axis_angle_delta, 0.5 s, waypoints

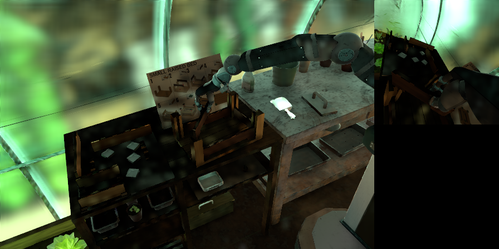R 619 -475 229, 8 6 -100, 65 -76 0, 7, tips 15 36 124, 24 58 126, 7 59 125. Base. Camera 1007 400 908, -26 -74 -62, -91 39 -10

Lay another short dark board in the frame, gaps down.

position: 4.3 -3.1 -0.4; rotation: -0.50 0.35 0.80 34.6; gripper: 0.0; thumb: 0.3 1.7 -0.6; index: -0.2 -0.9 -0.3; middle: -0.1 -0.9 -0.3
base: 0.0 0.0 0.0
